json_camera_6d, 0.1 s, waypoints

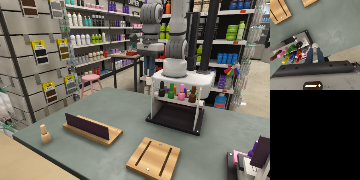R 61 -77 639, 0 93 38, -69 -27 68, 14. Base. Camera 366, -1 -93 -38
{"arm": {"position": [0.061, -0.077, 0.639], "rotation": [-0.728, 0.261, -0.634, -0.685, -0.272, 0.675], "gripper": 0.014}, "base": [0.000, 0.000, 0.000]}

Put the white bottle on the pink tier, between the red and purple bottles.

{"arm": {"position": [0.138, -0.090, 0.639], "rotation": [-0.953, 0.126, -0.274, -0.301, -0.360, 0.883], "gripper": 0.000}, "base": [0.000, 0.000, 0.000]}
